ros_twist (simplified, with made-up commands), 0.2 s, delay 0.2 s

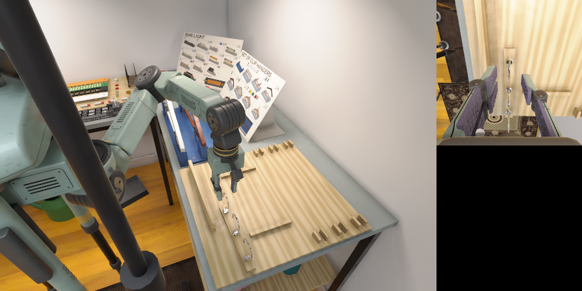R 556 -88 137, 0 0 -100, 100 -3 0, 36. Base. Camera 376 -520 681, 27 73 -63, 93 -37 -3

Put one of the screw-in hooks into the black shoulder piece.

twist: {linear: {x: -0.001, y: 0.003, z: -0.125}, angular: {x: 0.00, y: 0.00, z: 0.00}}
gripper: {position: 0.036}
cmd_vel: {linear: {x: 0.000, y: 0.000}, angular: {z: 0.00}}
